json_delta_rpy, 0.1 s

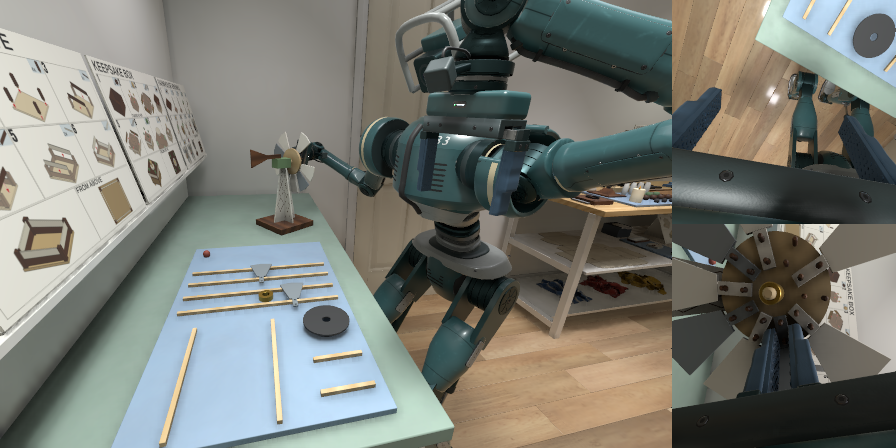R 234 -584 1036, 83 55 -3, -12 24 96, 10. L 332 301 1115, 0 -1 -100, 0 -100 1, 110. Base. Camera 665 569 1209, -46 -82 -34, -88 48 4

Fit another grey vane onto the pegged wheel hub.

{"right": {"position": {"x": 0.0, "y": -0.4, "z": -3.8}, "rotation": {"roll": 4.8, "pitch": 1.8, "yaw": 0.4}, "grip": 0.00}}
